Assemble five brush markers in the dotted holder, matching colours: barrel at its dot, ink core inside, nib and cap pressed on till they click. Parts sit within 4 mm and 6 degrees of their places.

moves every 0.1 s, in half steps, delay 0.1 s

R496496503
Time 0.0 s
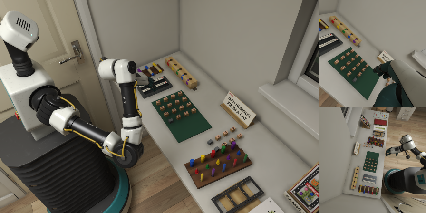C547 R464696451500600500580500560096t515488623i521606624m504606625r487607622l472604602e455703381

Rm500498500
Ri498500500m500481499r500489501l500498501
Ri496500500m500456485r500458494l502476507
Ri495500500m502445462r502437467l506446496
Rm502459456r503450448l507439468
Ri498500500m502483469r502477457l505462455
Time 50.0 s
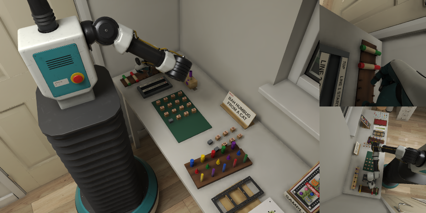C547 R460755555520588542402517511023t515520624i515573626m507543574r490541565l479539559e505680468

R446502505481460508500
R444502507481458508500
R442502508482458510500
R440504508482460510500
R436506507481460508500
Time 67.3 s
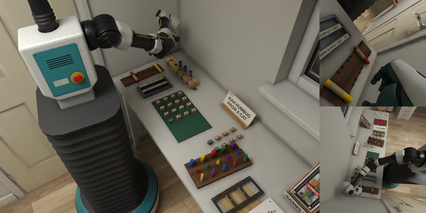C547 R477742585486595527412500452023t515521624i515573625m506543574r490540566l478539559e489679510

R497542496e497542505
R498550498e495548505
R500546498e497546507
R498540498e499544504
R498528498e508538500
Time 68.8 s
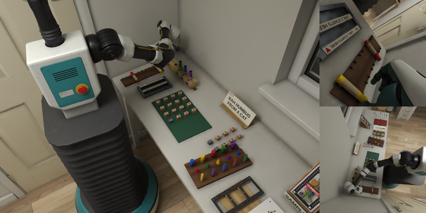C547 R476760585484595527413499451023t515521624i515573625m506543574r490540566l478539559e487695512

R497512496
hold
hold
hold
R502508498t500504500i500496500
R504518497502500498500
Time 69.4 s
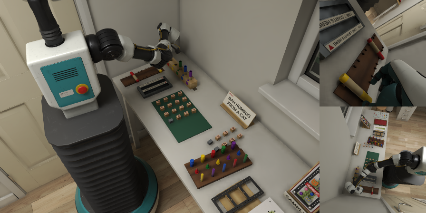C547 R476762585484595527413500451023t515521624i515573625m506543574r490540566l478539559e486696512

R502524498t500504500i500496500
R499522496t500503500i500496500
R497514496t500503500i500496500
Rt500503500i500496500
Rt500503500i500496500
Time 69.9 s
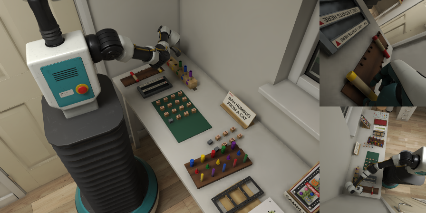C547 R477768585485595527413500451014t515526624i515567625m507543574r490540566l478539559e483697514

Rt500503500i500496500
Rt500503500i500496500
Rt499498500i500496500
Ri500496500
Ri501495500
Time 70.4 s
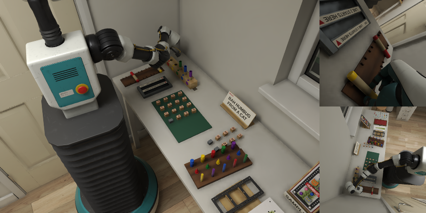C547 R477768585485595527413501451009t515528624i515561625m507543574r490540566l478539559e483697514

Rt500502500i500499500
Rt501507499i501496498m500500499r500501499l500501499
Rt501511498i501492497m500500497r500500497l501501498
Rt501513497i502488496l501501497
Rm500500497r500500497
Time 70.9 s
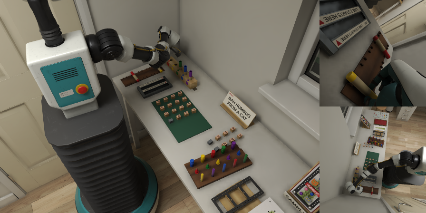C547 R477768585485595527413501451005t515530624i516558625m507544572r490540564l479539558e483697514

Rm500500497r500500497l500500498
Rm500500497r500500497l500500498
Rm500500497r500500497l500500498
Rm500500497r500500497l500501498
hold
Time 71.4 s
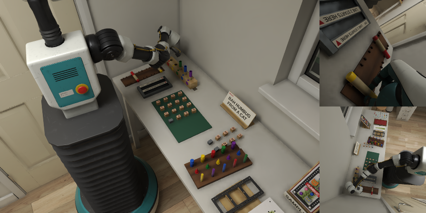C547 R477768585485595527413501451005t515531624i516557625m507544567r490540559l479540554e483697514

Rm500500497r500501497l500501498
Rl501499500
hold
hold
Rt501512497l501499501
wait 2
